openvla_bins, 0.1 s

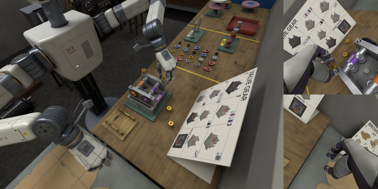R -137 225 493, 6 59 80, 83 42 -37, 24, tips 15 27 124, 23 66 126, 7 67 125, -9 40 66, -21 39 59. L 110 -81 666, 6 59 81, -60 -62 50, 15, tips 23 -32 124, 23 -63 126, 5 -59 124, -10 -40 61, -21 -39 55. Camera 657, -6 -59 -80

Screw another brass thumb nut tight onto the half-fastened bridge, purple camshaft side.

128 128 128 128 128 128 65 128 128 128 128 128 128 128 128 128 128 128 128 128 128 128 128 128 128 129 144 151 0 127 131 130 128 128 128 128 125 129 128 128 128 128 128 128
